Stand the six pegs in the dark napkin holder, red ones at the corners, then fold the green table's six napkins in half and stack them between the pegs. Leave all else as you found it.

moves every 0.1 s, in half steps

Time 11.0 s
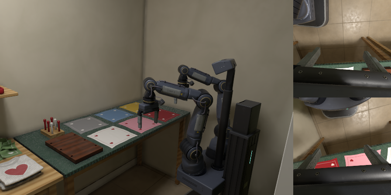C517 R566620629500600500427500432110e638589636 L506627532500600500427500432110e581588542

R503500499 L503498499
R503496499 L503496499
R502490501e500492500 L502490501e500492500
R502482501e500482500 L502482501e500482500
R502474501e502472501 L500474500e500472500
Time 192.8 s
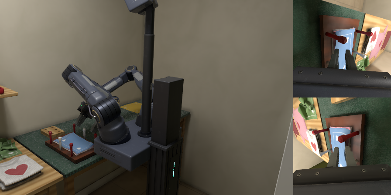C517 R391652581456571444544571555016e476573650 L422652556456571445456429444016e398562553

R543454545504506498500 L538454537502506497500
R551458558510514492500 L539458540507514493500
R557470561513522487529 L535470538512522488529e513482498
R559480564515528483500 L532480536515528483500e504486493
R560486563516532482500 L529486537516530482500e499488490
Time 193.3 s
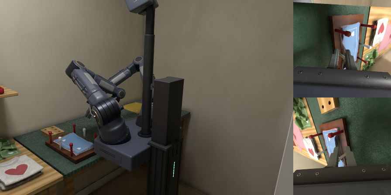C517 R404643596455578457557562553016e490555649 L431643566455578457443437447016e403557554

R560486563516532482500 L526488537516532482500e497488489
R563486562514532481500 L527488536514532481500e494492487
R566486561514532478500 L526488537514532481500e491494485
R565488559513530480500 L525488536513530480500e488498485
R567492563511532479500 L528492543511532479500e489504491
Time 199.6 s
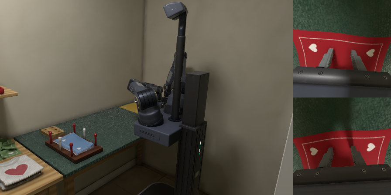C517 R552674733500600500577499436045e570544707 L527674702499600500423500564045e480596643

R501502498
hold
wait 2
R499502497 L499502497
R500504496 L500504496
R500504496 L500506496
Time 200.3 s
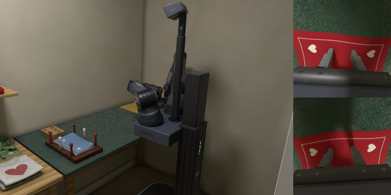C517 R552676733500600500577500436045e570545707 L527676702500600500423500564045e480597643

R499502497 L499504497
R499502497 L499506497
R501504498 L499506497
R501504498 L499506497
R501504498
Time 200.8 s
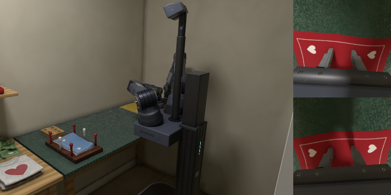C517 R553677732500600500577500436045e570545708 L527677702500600500423500564045e480597643

hold
R501504498500500500495 L499504497500502500495
hold
L499504497500500500500
R501502498
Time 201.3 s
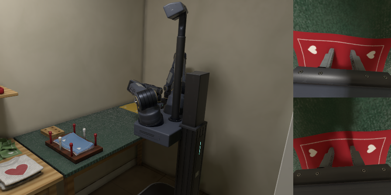C517 R552677732500600500577500436041e570546708 L527677702500600500423500564041e480597643

hold
hold
R501502498500500500495 L499504497500500500495
hold
R501502498500500500497 L500504496500500500497
hold
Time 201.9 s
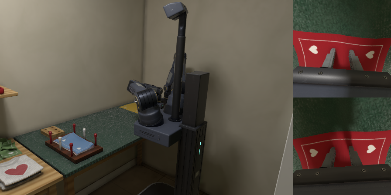C517 R552677733500600500577500436034e570546708 L527677702500600500423500564034e480597642

R502502497500502500496 L500504496500500500496
hold
hold
hold
R500504496500500500495 L499504497500500500494
